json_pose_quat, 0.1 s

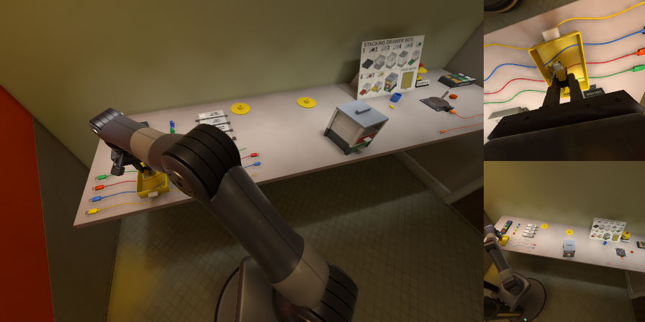R 381 540 89, 13 6 -99, -38 93 0, 19. Base. Camera 17 162 613, 64 6 -77, 9 -100 0
{"arm": {"position": [0.381, 0.540, 0.089], "rotation": [0.071, -0.192, 0.979, 0.015], "gripper": 0.019}, "base": [0.000, 0.000, 0.000]}

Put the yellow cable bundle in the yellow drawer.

{"arm": {"position": [0.384, 0.540, 0.060], "rotation": [0.070, -0.197, 0.978, 0.011], "gripper": 0.016}}
